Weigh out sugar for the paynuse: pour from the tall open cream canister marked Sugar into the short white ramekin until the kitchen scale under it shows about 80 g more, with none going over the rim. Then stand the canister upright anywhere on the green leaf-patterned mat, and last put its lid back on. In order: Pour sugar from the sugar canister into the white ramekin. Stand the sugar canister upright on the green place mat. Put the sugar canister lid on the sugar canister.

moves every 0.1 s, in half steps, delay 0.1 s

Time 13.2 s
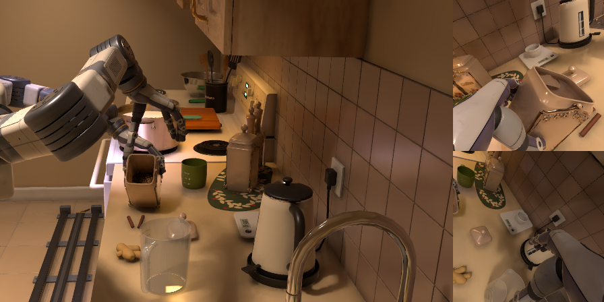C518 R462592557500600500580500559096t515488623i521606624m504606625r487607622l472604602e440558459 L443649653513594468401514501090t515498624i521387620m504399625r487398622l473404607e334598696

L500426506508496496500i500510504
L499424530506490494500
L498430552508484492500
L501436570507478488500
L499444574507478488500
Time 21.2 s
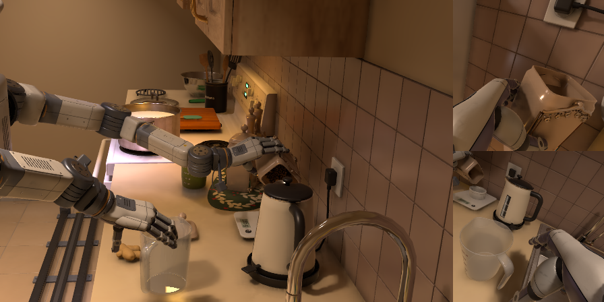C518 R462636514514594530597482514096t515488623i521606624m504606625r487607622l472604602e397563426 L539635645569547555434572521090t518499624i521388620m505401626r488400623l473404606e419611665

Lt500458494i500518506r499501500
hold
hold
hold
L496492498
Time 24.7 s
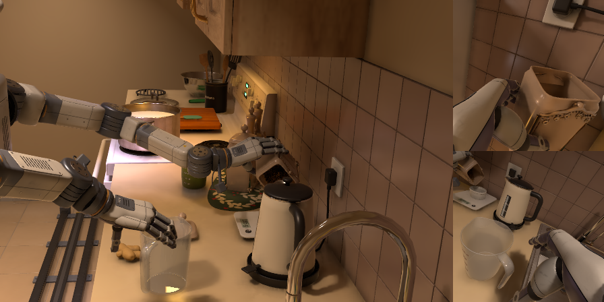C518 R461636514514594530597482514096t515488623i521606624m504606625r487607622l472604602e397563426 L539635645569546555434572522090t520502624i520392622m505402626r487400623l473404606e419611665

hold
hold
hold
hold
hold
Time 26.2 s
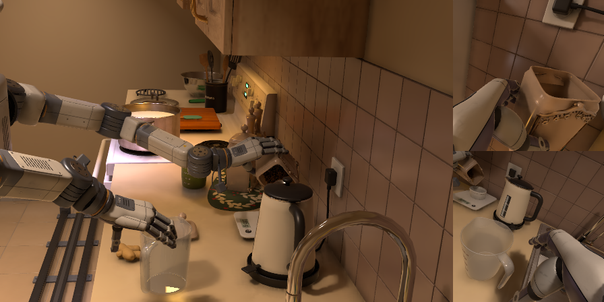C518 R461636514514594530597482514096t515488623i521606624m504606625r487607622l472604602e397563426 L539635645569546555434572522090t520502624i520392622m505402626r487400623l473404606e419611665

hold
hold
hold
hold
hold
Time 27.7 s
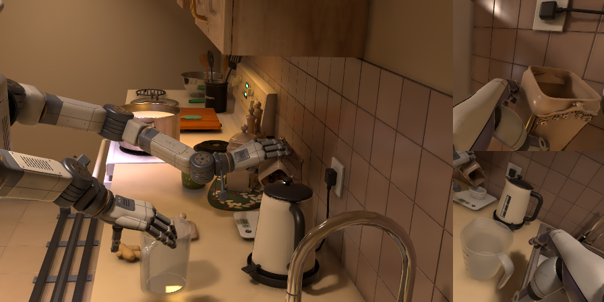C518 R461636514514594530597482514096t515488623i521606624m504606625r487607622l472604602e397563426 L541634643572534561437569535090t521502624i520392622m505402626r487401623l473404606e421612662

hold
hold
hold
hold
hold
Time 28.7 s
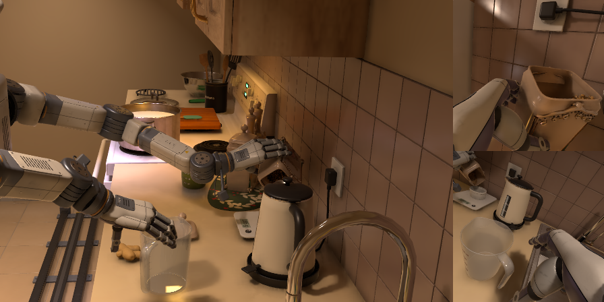C518 R461636514514594530597482514096t515488623i521606624m504606625r487607622l472604602e397563426 L542634643572534561437569535090t521502624i520392622m505402626r487401623l473404606e421612662

hold
hold
L496492494510496498500
L497492488516492497500
L497492488
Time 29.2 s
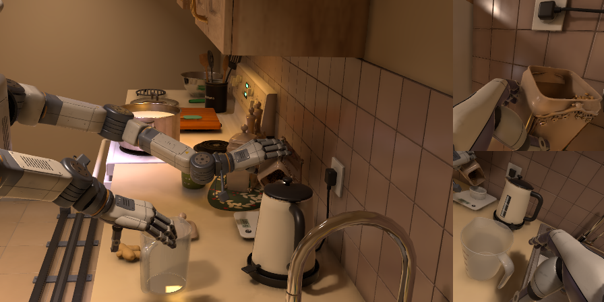C518 R461636514514594530597482514096t515488623i521606624m504606625r487607622l472604602e397563426 L541634643571532563436568537090t521502624i520392622m505402626r487401623l473404606e421612662

L498492494506498498500
hold
hold
hold
hold
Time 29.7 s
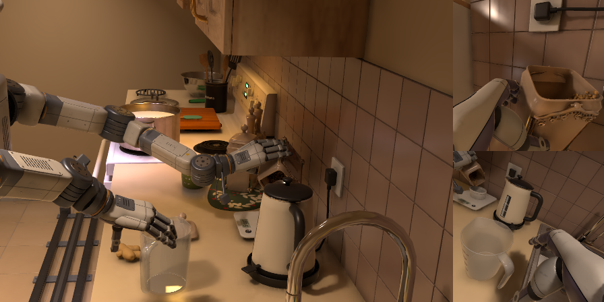C518 R461636514514594530597482514096t515488623i521606624m504606625r487607622l472604602e397563426 L542634642570530565436567538090t521502624i520392622m505402626r487401623l473404606e422612660

hold
hold
hold
hold
hold
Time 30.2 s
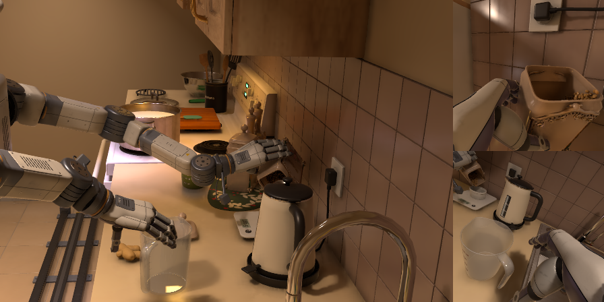C518 R461636514514594530597482514096t515488623i521606624m504606625r487607622l472604602e397563426 L542634642570530565436567538090t521502624i520392622m505402626r487401623l473404606e422612660

hold
hold
hold
hold
hold
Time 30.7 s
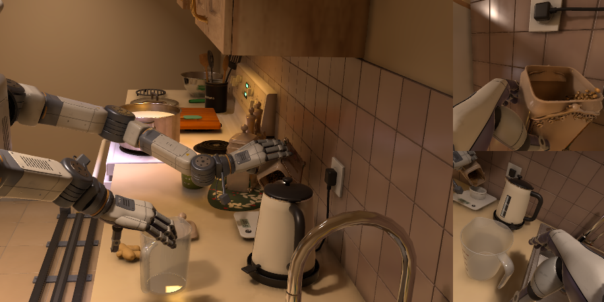C518 R461636514514594530597482514096t515488623i521606624m504606625r487607622l472604602e397563426 L542634642570530565436567538090t521501624i520392622m505402626r487401623l473404606e422612660

hold
L498494492506496498500
L497496488512494499500
hold
hold
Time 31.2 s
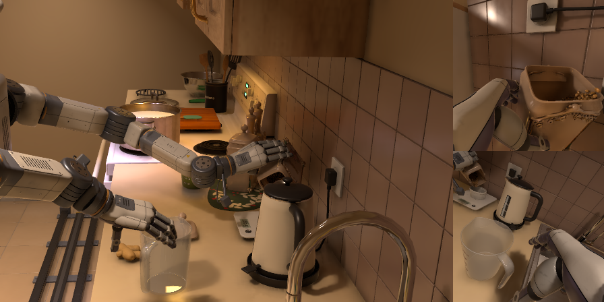C518 R461636514514594530597482514096t515488623i521606624m504606625r487607622l472604602e397563426 L542634640568527568435565539090t521502624i520392622m506402626r487401623l473404606e423613658

L496492498502498498500
hold
hold
hold
hold
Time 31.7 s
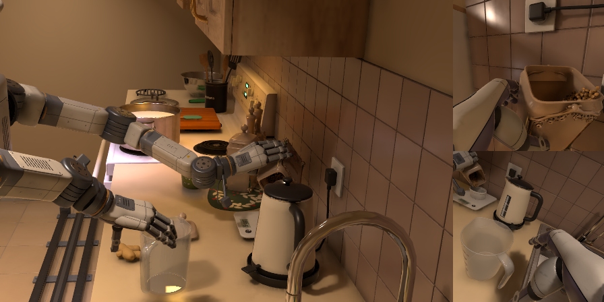C518 R461636514514594530597482514096t515488623i521606624m504606625r487607622l472604602e397563426 L541634641567527569434564539090t521502624i520392622m506402626r487401623l473404606e423613658

L497490488512500497500
L495488482520500495500
L495488484516500495500
L496492496506500498500
L498496506496500498500
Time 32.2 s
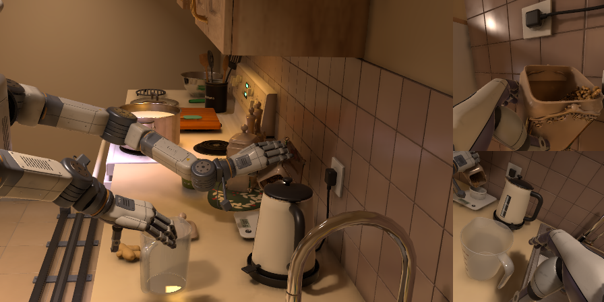C518 R461636513514594530597482514096t515488623i521606624m504606625r487607622l472604602e397563426 L541633638567520571435561544090t521502624i520392622m506402626r487401623l473404606e424613657

L499498512488500499500e498494506
L496498510490500498500
hold
hold
hold
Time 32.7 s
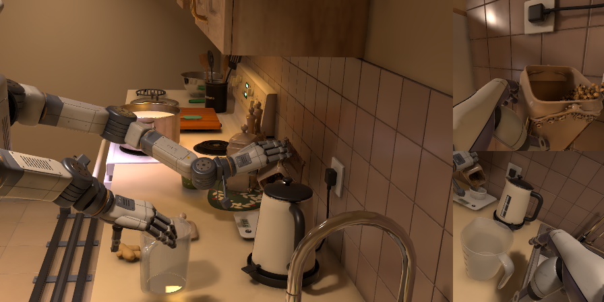C518 R461636514514594530597482514096t515488623i521606624m504606625r487607622l472604602e397563426 L542634640567525570435564541090t521502624i520392622m506402626r487401623l473404606e424612658

hold
hold
hold
hold
hold
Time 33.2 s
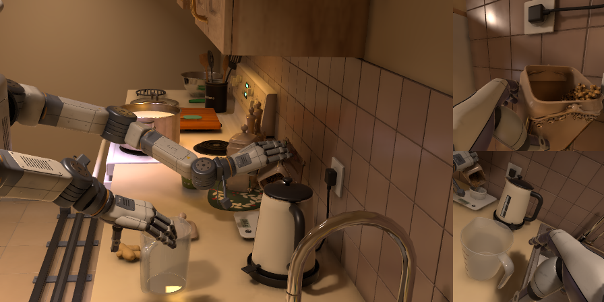C518 R461636514514594530597482514096t515488623i521606624m504606625r487607622l472604602e397563426 L542634640567525570435564541090t521501624i520392622m506402626r487401623l473404606e424612658

hold
L498490490510500498500
L497488484518500497500
L496490490508500498500
L496496504494500498500
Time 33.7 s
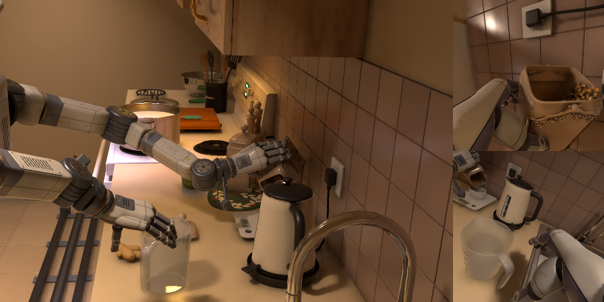C518 R461636514514594530597482514096t515488623i521606624m504606625r487607622l472604602e397563426 L542633638568520571435561545089t521501624i520392622m506401626r487401623l473404606e424612657

L496496510
L496496504496500498500
hold
hold
L498492496
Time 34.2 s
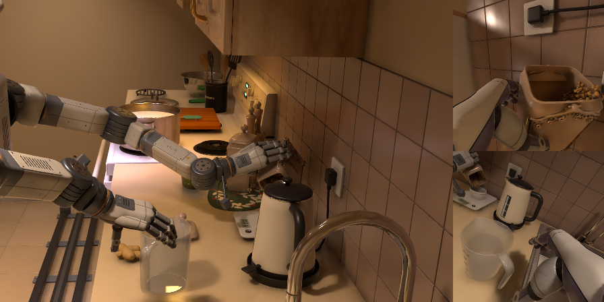C518 R461636514514594530597482514096t515488623i521606624m504606625r487607622l472604602e397563426 L541633640567524570435563542090t521501624i520392622m506402626r487401623l473404606e424613658

hold
hold
hold
L498492500
hold
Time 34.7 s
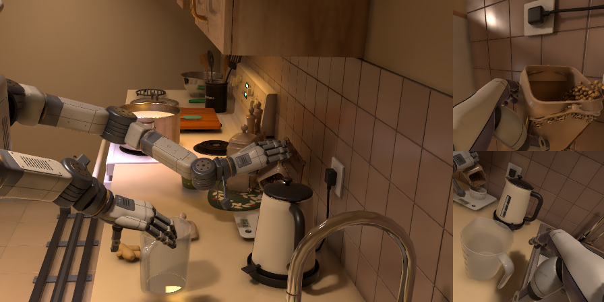C518 R461636514514594530597482514096t515488623i521606624m504606625r487607622l472604602e397563426 L542633639568524570435563542090t521502624i520392622m506402626r487401623l473404606e424613657

hold
hold
hold
hold
hold
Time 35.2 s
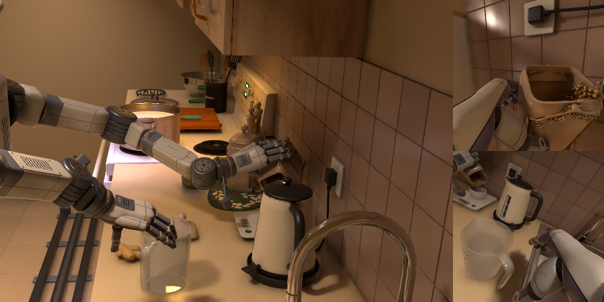C518 R461636514514594530597482514096t515488623i521606624m504606625r487607622l472604602e397563426 L542633639568524570435563542090t521502624i520392622m506402626r487401623l473404606e424613657

hold
L496492490512500497500
L495490482520500497500
L496492490510500498500
L498494504494500498500
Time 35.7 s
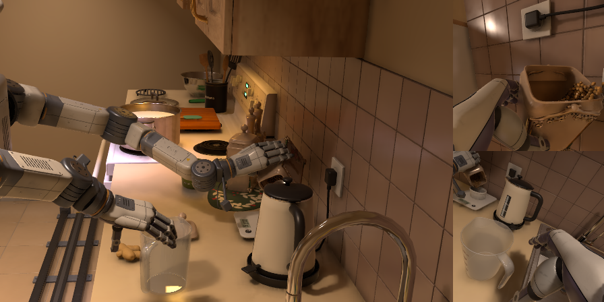C518 R461636514514594530597482514096t515488623i521606624m504606625r487607622l472604602e397563426 L542632637568518571435560546090t521501624i520392622m506402626r487401623l473404606e424613657

L496496510490500500500
hold
L496494500500500498500
hold
L498494496
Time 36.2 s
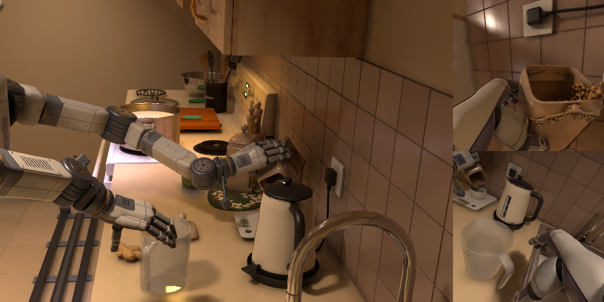C518 R461636514514594530597482514096t515488623i521606624m504606625r487607622l472604602e397563426 L541633639567522570435562543089t521501624i520392622m506401626r487401623l473404606e424613657

hold
hold
hold
hold
hold
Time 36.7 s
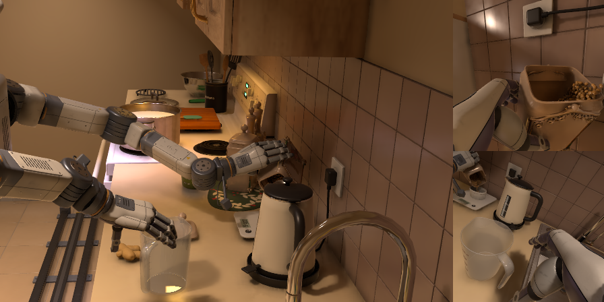C518 R461636514514594530597482514096t515488623i521606624m504606625r487607622l472604602e397563426 L542633639568522570435562543089t521501624i520392622m506401626r487401623l473404606e424613657

hold
hold
hold
hold
hold
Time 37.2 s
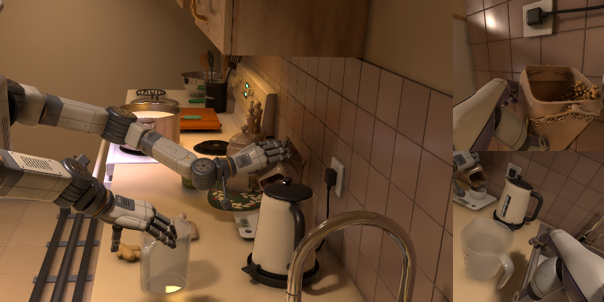C518 R461636514514594530597482514096t515488623i521606624m504606625r487607622l472604602e397563426 L542633639568522570435562543090t521501624i520392622m506401626r487401623l473404606e424613657

hold
hold
hold
hold
hold
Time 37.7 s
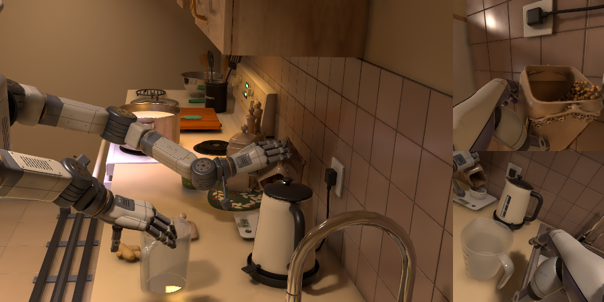C518 R461636514514594530597482514096t515488623i521606624m504606625r487607622l472604602e397563426 L542633639568522570435562543090t521501624i520392622m506402626r487401623l473404606e424613657

hold
hold
hold
L496492490512500497500
L495490484518500497500
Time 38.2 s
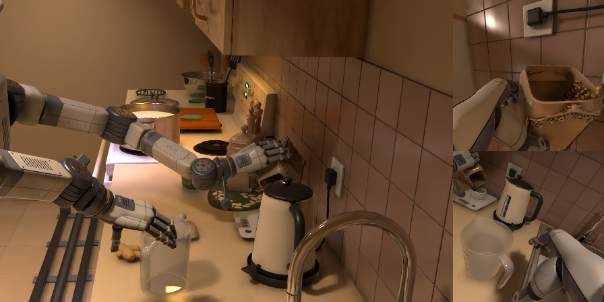C518 R461636514514594530597482514096t515488623i521606624m504606625r487607622l472604602e397563426 L542633639568522570435562543090t521501624i520392622m506402626r487401623l473404606e424613657

L498492490508500498500
L498496504494500498500
L496498508492500498500
L496496504
Le502492500
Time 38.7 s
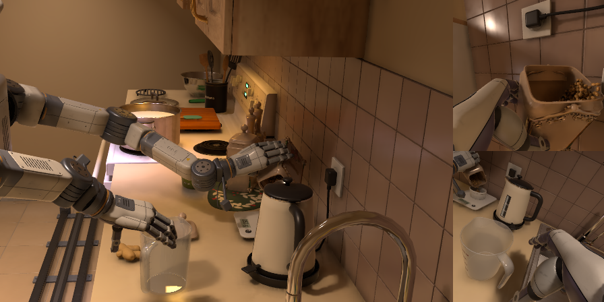C518 R461636514514594530597482514096t515488623i521606624m504606625r487607622l472604602e397563426 L541633638568520571435561545090t521501624i520392622m506402626r487401623l473404606e424613657

L498492498
hold
hold
hold
hold
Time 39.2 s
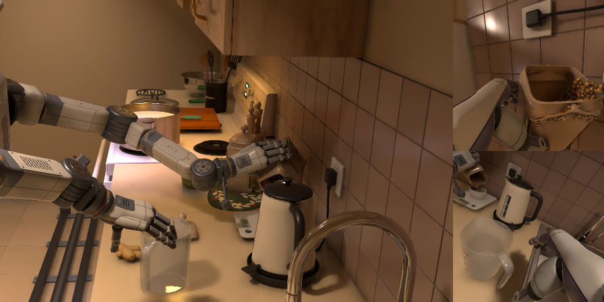C518 R461636513514594530597482514096t515488623i521606624m504606625r487607622l472604602e397563426 L542633638568520571435561545090t521501624i520392622m506402626r487401623l473404606e424612657

L496496500
hold
hold
hold
hold
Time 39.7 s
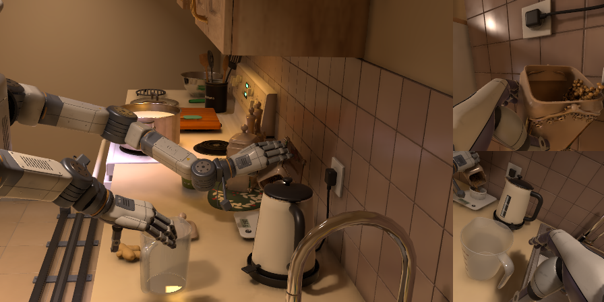C518 R461636513514594530597482514096t515488623i521606624m504606625r487607622l472604602e397563426 L541633638568520571435561545090t521501624i520392622m506402626r487401623l473404606e424612657

hold
hold
hold
hold
L498498510488500501500
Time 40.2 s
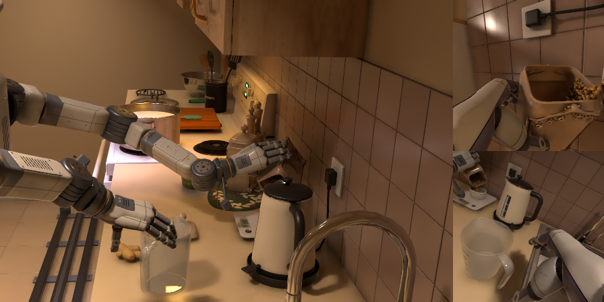C518 R461636514514594530597482514096t515488623i521606624m504606625r487607622l472604602e397563426 L541633638568520571435561545090t521501624i520392622m506402626r487401623l473404606e424612657

L499502520476500501500
L497502518480500499500
L496498504492500498500
hold
hold
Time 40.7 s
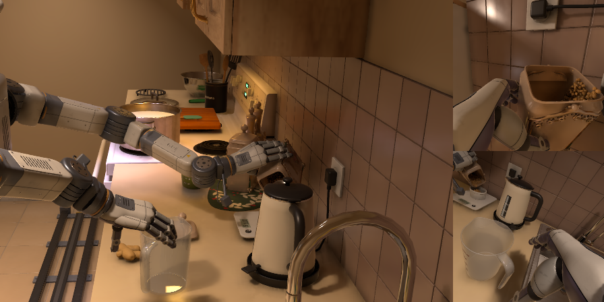C518 R461636514514594530597482514096t515488623i521606624m504606625r487607622l472604602e397563426 L542635642567530568434566537090t521501624i520392622m506402626r487401623l473404606e423613658

hold
hold
hold
hold
hold
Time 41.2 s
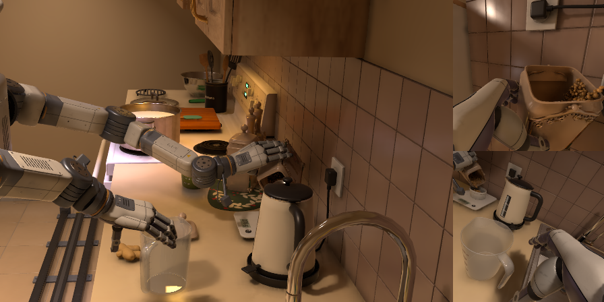C518 R461636514514594530597482514096t515488623i521606624m504606625r487607622l472604602e397563426 L542634641567530568434566537090t520501624i520392622m506401626r487401623l473404606e423613658

hold
hold
hold
hold
hold
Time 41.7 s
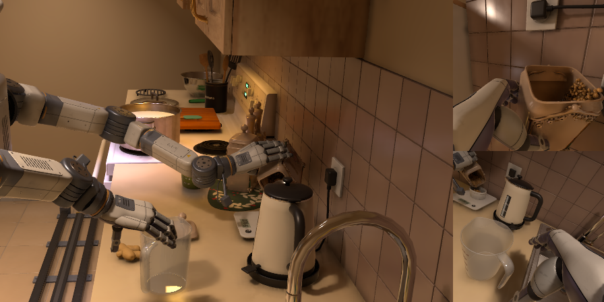C518 R461636514514594530597482514096t515488623i521606624m504606625r487607622l472604602e397563426 L542634641567530568434566537090t520501624i520392622m506401626r487401623l473404606e423613658

hold
L496494502498498496500
L496494506494496496500
L497494512490492494500
L495492516484490493500
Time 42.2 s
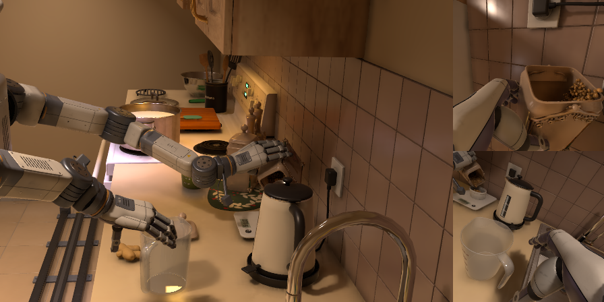C518 R461636514514594530597482514096t515488623i521606624m504606625r487607622l472604602e397563426 L541635642566531568434567533089t520501624i520392622m505401626r487401623l473404606e423613658

L493492520478486491500
L493494524476484489500
L495498524474486491500t499456494i500515504r500501500
L495500524472488493500
L495502522470492495500e498498504
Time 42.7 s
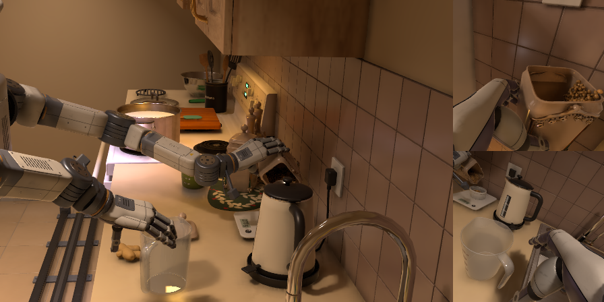C518 R461636514514594530597482514096t515488623i521606624m504606625r487607622l472604602e397563426 L541635648561540568436576513089t520502624i520392622m505402626r487401623l473404606e423615657

L495504520468494495500
L493502518470492497500i499513503r500501500
L491502516470488499500
L489498513472484501500
L486494511474480501500
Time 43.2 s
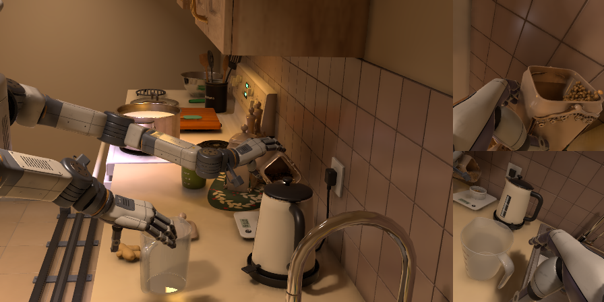C518 R461636514514594530597482514096t515488623i521606624m504606625r487607622l472604602e397563426 L540638653556557560437576486088t520502624i520394623m504402626r487402623l473404606e422616658

L484490511474476503500
L484490511474474503500
L484488511476474503500
L484490511476474503500
L485490513476474503500e515488485
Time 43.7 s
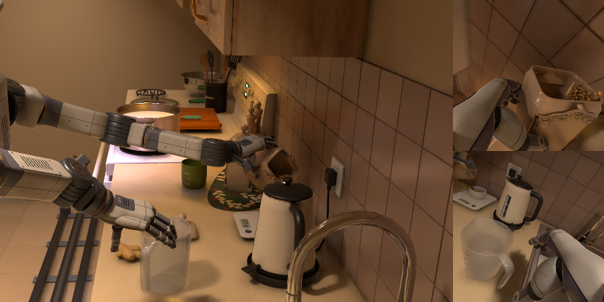C518 R461636514514594530597482514096t515488623i521606624m504606625r487607622l472604602e397563426 L536638657541574554441566454088t520501624i520394623m504401626r487402623l473404606e424616654

L484492511474474503500e515486485
L484490511474474503500
L485490513474474503500
L485490513476474503500
L485492513476474505500t501457493i499511503m502516499r500503500
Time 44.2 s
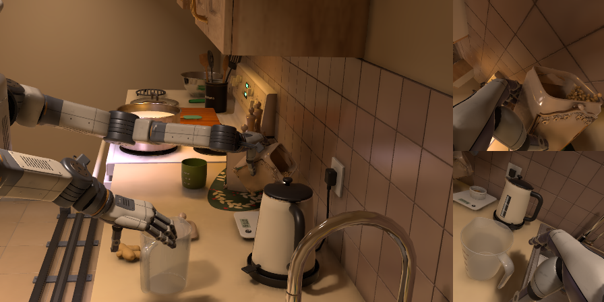C518 R461636514514594530597482514096t515488623i521606624m504606625r487607622l472604602e397563426 L532639660526587543453550427088t519500624i520394623m504401626r487401622l473404606e428613650

L485490513476474505500
L485490513474474503500
L483490515474474503500
L485490513476474503500
L486492511478478503500
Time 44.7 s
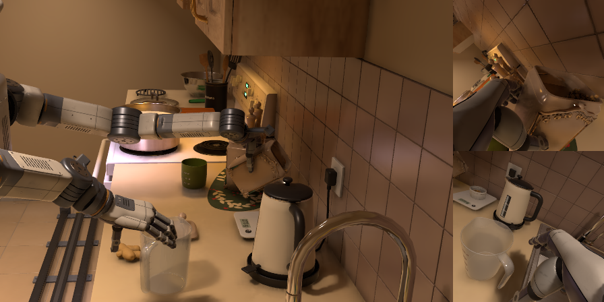C518 R461636514514594530597482514096t515488623i521606624m504606625r487607622l472604602e397563426 L528638663514595526471529409088t520500624i519393622m504400625r487401622l473404606e431610646

L488492509482482503500t501458494m501518500r500505501
L490492506488486503500
L492490504492490500500
L494492502496496500500
hold
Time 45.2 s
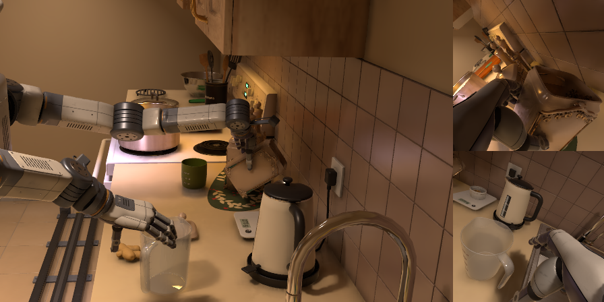C518 R461636514514594530597482514096t515488623i521606624m504606625r487607622l472604602e397563426 L526639665509598516483517403088t520500624i519393622m504400625r486402622l473404606e434606643

L498492498
hold
hold
hold
hold
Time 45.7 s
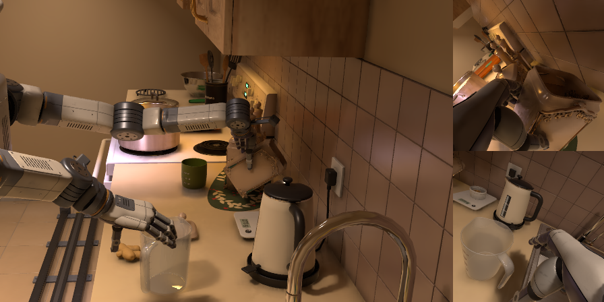C518 R461636514514594530597482514096t515488623i521606624m504606625r487607622l472604602e397563426 L525639665509598516483517403088t520499624i519393622m504400625r486402622l473404606e434606643

hold
hold
Lt499459494r501504500
hold
hold
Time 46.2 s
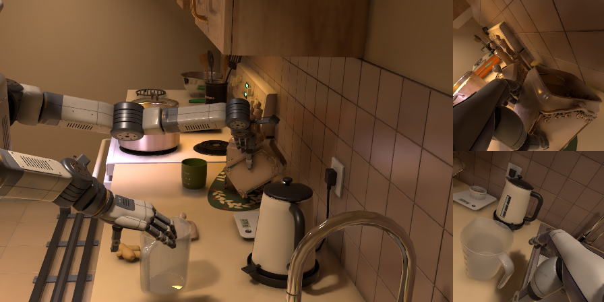C518 R461636514514594530597482514096t515488623i521606624m504606625r487607622l472604602e397563426 L525639665509598516483517403088t520499624i519393622m504400625r486402622l473404606e434606643

L498490498
Lt499459494r500505501
hold
hold
hold
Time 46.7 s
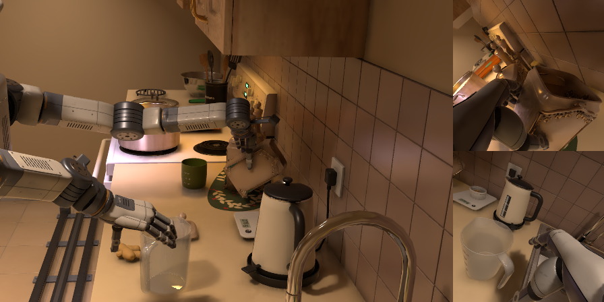C518 R461636514514594530597482514096t515488623i521606624m504606625r487607622l472604602e397563426 L526638665509598516483517403088t520499624i519393622m504400625r486402622l473404606e434606643

hold
hold
hold
hold
hold
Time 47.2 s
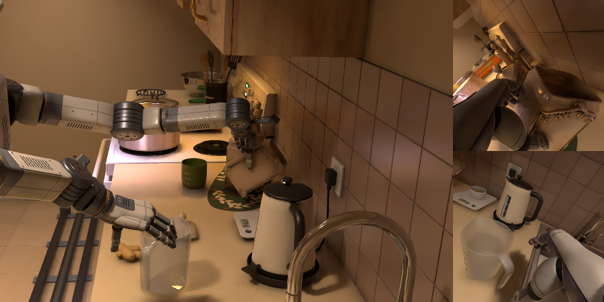C518 R461636514514594530597482514096t515488623i521606624m504606625r487607622l472604602e397563426 L526638665509598516483517403088t520499624i519393622m504400625r486402622l473404606e434606643

L504500496
L510508492500502498500
L517518487500506498500
L521524487502506498500
L518526489502506496500
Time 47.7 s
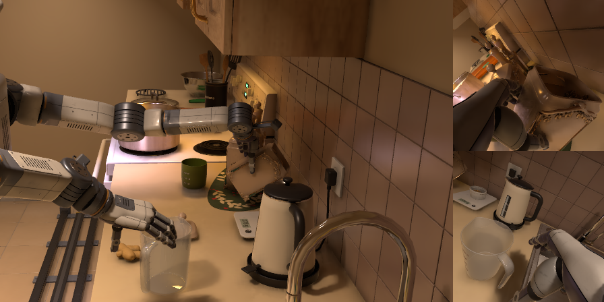C518 R461636514514594530597482514096t515488623i521606624m504606625r487607622l472604602e397563426 L528642664509598515481517403088t520499624i519393622m504400625r486402622l473404606e435605640

L510520492500504494500t498459494m502519499r501505501
L496516498497502488500
L484508503497500482500
L470504507495500476500e455548572
L464504510493500472500e445548578
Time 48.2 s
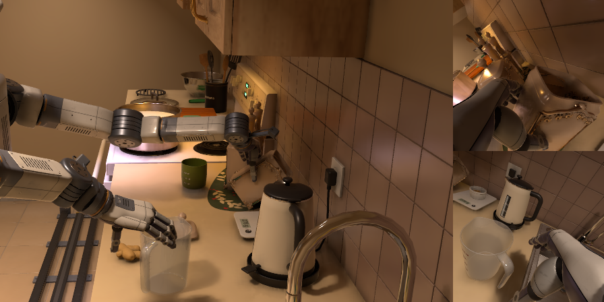C518 R461636513514594531597481514096t515488623i521606624m504606625r487607622l472604602e397563426 L529647663519597515480518404088t519499624i519393622m505400625r486401622l473404606e433610641

L460506512491500468500e441550577
L460508512491500468500e437546569
L460510512491500468500
L462512512491500468500
L462514512491500466500t501459494i499512503
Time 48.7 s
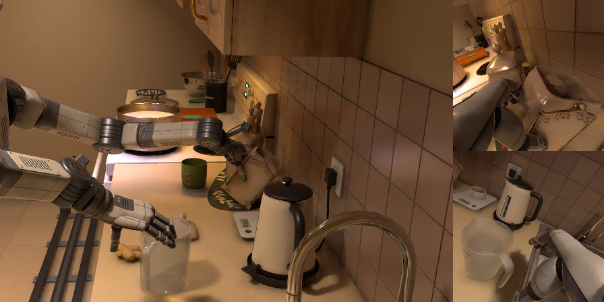C518 R461635513514594531597481514096t515488623i521606624m504606625r487607622l472604602e397563426 L521648665544589508484517403088t518499624i519393622m505399625r486401622l473404606e418622659

L462516512491500466500
L464518510491500466500
L466518509491500466500
L468518507491500468500
L470518505493500470500e447516524
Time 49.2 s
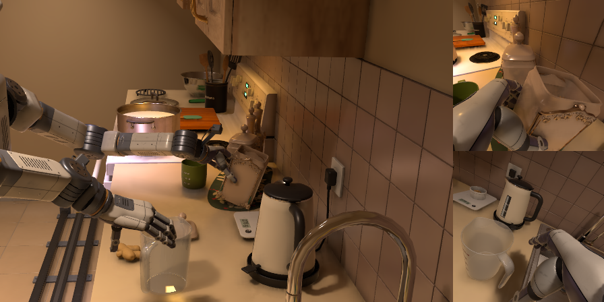C518 R461635514514594531597481514096t515488623i521606624m504606625r487607622l472604602e397563426 L513652667568573502489513402088t518500624i519394622m505400625r486401622l473404606e401630669

L474516505493500472500e455512520
L480518503495500476500e465512514
L484516503495500480500
L486512503497500482500t503459494i499511503
L490508504497500486500
